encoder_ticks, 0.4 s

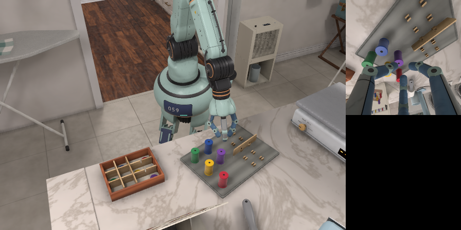R joints -34 9 122 -8 25 -33, 370 262 119, 24 19 -95, 26 93 25, 27, tips 0 -22 146, 19 11 147, -19 11 146. Torso joints 273. Base. Camera 1156 312 882, -72 -22 -65, -28 96 -2
1658,2151,3437,1961,2327,1667,27,0,-22,146,19,11,147,-19,11,146,273,0,0,2048

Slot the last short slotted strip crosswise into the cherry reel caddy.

1555,2220,3322,1965,2516,1892,27,0,-22,146,18,11,147,-19,11,146,273,0,0,2048
